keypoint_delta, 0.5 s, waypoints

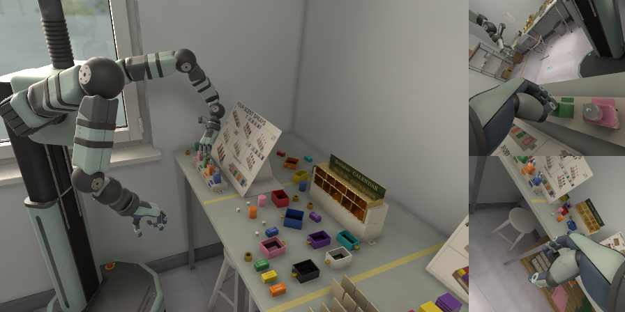R -231 608 704, 0 100 -1, 82 1 57, 48, tips 13 9 105, 20 69 105, 6 70 105, -8 33 55. L -113 630 1222, -1 100 -1, 35 1 94, 0, tips 18 -37 101, 19 -43 103, 1 -52 106, -8 -34 49. Base. Camera 708, 1 46 89, 100 -2 0

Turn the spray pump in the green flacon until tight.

R501501499495499498503499503t500500500i500499500m500500500r500500500 L501500499504501497496501501t496500500i500500501m504507498r500499499 B500500500
